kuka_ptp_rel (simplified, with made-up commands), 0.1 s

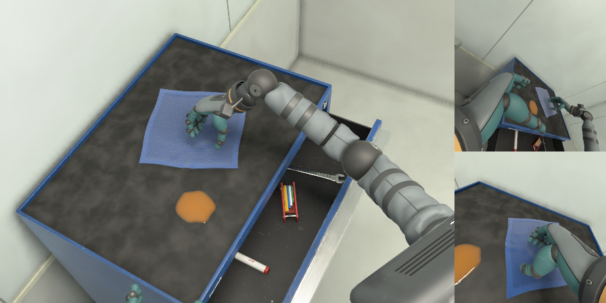R joints 62 38 -24 55 59 -69 4, 626 -314 916, 8 32 -94, 100 -7 6, 54, tips 14 13 124, 21 81 125, 4 81 125, -12 82 122, -27 84 109. L joints 14 13 9 132 58 -72 73, 445 78 1040, 21 -97 -9, -97 -22 13, 96, tips 15 12 123, 21 -106 124, 4 -106 125, -13 -107 122, -28 -104 102. Torso joints 662. Camera 147 239 1845, 36 -47 -81, -86 -50 -9

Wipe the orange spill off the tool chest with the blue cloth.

R: PTP_REL {A1 -0.87, A2 -0.35, A3 0.15, A4 -0.98, A5 0.12, A6 1.32, A7 -1.01}
R: GRIP(53.8)
